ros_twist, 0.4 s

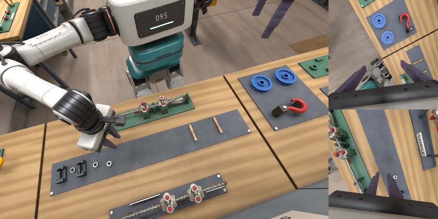R 447 -339 114, -1 1 -100, 81 -59 -1, 28. L 326 327 300, 0 0 -100, 88 -47 0, 128. Base. Camera 683 -216 646, -46 16 -87, 42 91 -5

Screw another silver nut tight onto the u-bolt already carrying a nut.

right_twist: {linear: {x: 0.079, y: -0.159, z: -0.053}, angular: {x: 0.00, y: -0.01, z: 1.06}}
right_gripper: {position: 0.028}
left_twist: {linear: {x: 0.000, y: 0.000, z: 0.000}, angular: {x: 0.00, y: 0.00, z: 0.00}}
left_gripper: {position: 0.128}
cmd_vel: {linear: {x: 0.000, y: 0.000}, angular: {z: 0.000}}
